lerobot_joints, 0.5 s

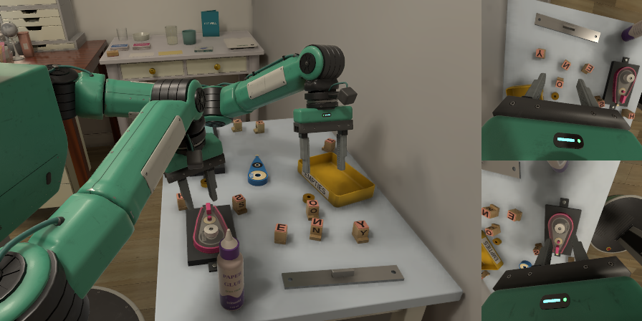R joints 92 13 -78 102 -91 98 139, 510 53 129, 9 6 -99, -76 -64 -11, 39. L joints 76 26 -46 72 75 -103 -30, 738 185 153, 12 -33 -94, -93 -37 1, 64. Torso joints 469. Base. Camera 734 -500 560, -21 84 -51, 97 24 -2
{"right_j1.pos": 91.9, "right_j2.pos": 13.3, "right_j3.pos": -78.4, "right_j4.pos": 102.2, "right_j5.pos": -91.3, "right_j6.pos": 97.8, "right_j7.pos": 138.9, "right_grip.pos": 35, "left_j1.pos": 75.9, "left_j2.pos": 26.4, "left_j3.pos": -45.5, "left_j4.pos": 72.3, "left_j5.pos": 75.0, "left_j6.pos": -103.2, "left_j7.pos": -30.3, "left_grip.pos": 58, "t1.pos": 469.0, "forward.pos": 0.0, "left.pos": 0.0, "turn_left.pos": 0.0}

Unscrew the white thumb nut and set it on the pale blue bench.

{"right_j1.pos": 89.7, "right_j2.pos": 10.5, "right_j3.pos": -81.2, "right_j4.pos": 96.1, "right_j5.pos": -90.1, "right_j6.pos": 98.6, "right_j7.pos": 143.4, "right_grip.pos": 35, "left_j1.pos": 76.0, "left_j2.pos": 26.4, "left_j3.pos": -45.5, "left_j4.pos": 72.3, "left_j5.pos": 75.0, "left_j6.pos": -103.3, "left_j7.pos": -30.3, "left_grip.pos": 58, "t1.pos": 468.3, "forward.pos": 0.0, "left.pos": 0.0, "turn_left.pos": 0.0}
